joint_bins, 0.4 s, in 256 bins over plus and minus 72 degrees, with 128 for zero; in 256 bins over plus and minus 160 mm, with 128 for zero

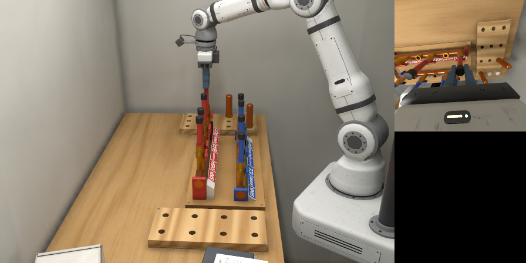R joints 1 22 88 0 69 -34, 605 -14 242, 1 0 -100, 54 -84 1, 19. Torso joints 473. Base. Camera -246 1136 749, 55 -71 -43, -80 -61 -2

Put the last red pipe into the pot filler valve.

128 129 129 128 126 128 0 127 128 128 128
